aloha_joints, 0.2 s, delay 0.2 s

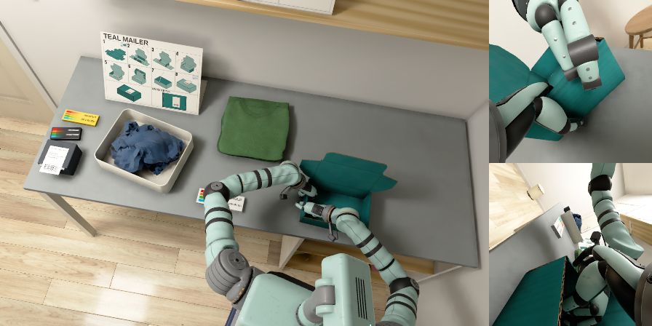R joints 49 25 -52 95 78 -48 -28, 454 87 57, 29 34 -90, -7 94 33, 30, tips 13 11 92, 13 68 92, 5 38 57. L joints 60 44 -63 83 108 -57 -27, 515 86 14, 1 -3 -100, -19 98 -3, 6, tips 13 -24 104, 18 -42 105, 4 -44 105. Torso joints 245. Base. Camera -124 168 1496, 41 13 -90, 39 -92 5
[1.040, 0.762, -1.091, 1.444, 1.877, -0.987, -0.470, 0.07, 0.013, -0.024, 0.104, 0.018, -0.042, 0.105, 0.004, -0.044, 0.105, 0.848, 0.435, -0.909, 1.665, 1.362, -0.840, -0.482, 0.37, 0.013, 0.011, 0.092, 0.013, 0.068, 0.092, 0.005, 0.038, 0.057, 0.245, 0.000, 0.000, 0.000]

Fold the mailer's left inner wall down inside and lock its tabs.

[1.033, 0.758, -1.091, 1.432, 1.875, -0.984, -0.485, 0.00, 0.014, -0.028, 0.103, 0.018, -0.040, 0.104, 0.004, -0.042, 0.104, 0.841, 0.433, -0.913, 1.659, 1.358, -0.835, -0.490, 0.39, 0.013, 0.009, 0.092, 0.013, 0.070, 0.092, 0.006, 0.036, 0.065, 0.244, 0.000, 0.000, 0.000]
